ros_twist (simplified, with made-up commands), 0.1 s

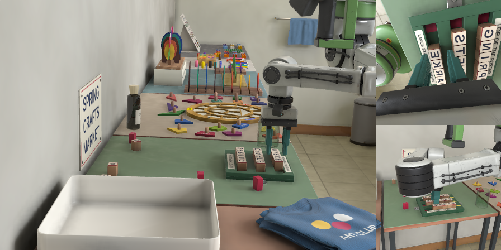R 552 210 69, 0 0 -100, 100 -1 0, 35. Base. Camera 769 1767 508, 2 -97 -24, -100 -3 3

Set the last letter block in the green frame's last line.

twist: {linear: {x: 0.186, y: -0.081, z: 0.008}, angular: {x: 0.00, y: -0.01, z: 0.27}}
gripper: {position: 0.035}
cmd_vel: {linear: {x: 0.000, y: 0.000}, angular: {z: 0.00}}
